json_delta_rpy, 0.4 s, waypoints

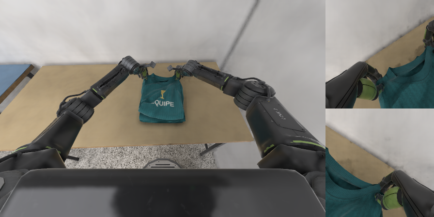R 687 -96 91, 10 13 -99, 99 4 11, 0, tips 17 44 122, 21 59 125, 4 59 125, -13 55 122, -28 58 109. L 656 111 124, 7 -14 -99, -100 0 -7, 0, tips 17 -46 122, 22 -60 126, 4 -56 124, -12 -52 122, -28 -54 109. Base. Head 0 57. Camera 95 0 628, 54 0 -84, 0 -100 0

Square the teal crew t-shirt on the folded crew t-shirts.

{"right": {"position": {"x": 5.9, "y": -0.3, "z": 0.8}, "rotation": {"roll": -0.1, "pitch": -0.1, "yaw": 0.0}, "grip": 0.30, "thumb": {"thumb_x": -2.0, "thumb_y": -19.3, "thumb_z": 2.7}, "index": {"index_x": -0.3, "index_y": 8.9, "index_z": 0.5}, "middle": {"middle_x": 0.0, "middle_y": 9.0, "middle_z": 0.5}, "ring": {"ring_x": 0.0, "ring_y": 13.1, "ring_z": -0.5}, "little": {"little_x": 0.0, "little_y": 12.7, "little_z": 0.0}}, "left": {"position": {"x": 0.2, "y": 0.4, "z": 0.8}, "rotation": {"roll": 0.0, "pitch": 0.9, "yaw": 0.0}, "thumb": {"thumb_x": 0.6, "thumb_y": -17.0, "thumb_z": -8.1}, "index": {"index_x": -1.8, "index_y": 16.9, "index_z": -6.4}, "middle": {"middle_x": 0.8, "middle_y": 2.9, "middle_z": -1.1}, "ring": {"ring_x": 0.0, "ring_y": 0.1, "ring_z": 0.0}, "little": {"little_x": 0.0, "little_y": 0.1, "little_z": 0.0}}, "base": {"forward": 0.0, "left": -0.1, "turn_left": 0.0}, "head": {"pan": -0.1, "tilt": 0.0}}
